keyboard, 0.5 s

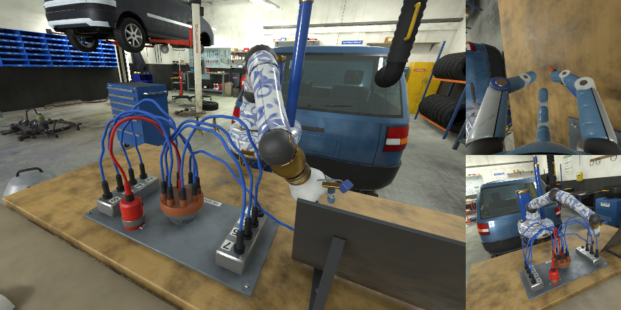R 252 335 457, 63 73 25, -69 68 -26, 28, tips 0 -22 147, 19 11 147, -19 11 147. Base. Camera 432, 1 39 92, 100 -3 0

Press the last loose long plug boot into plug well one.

> a7 f36 s3
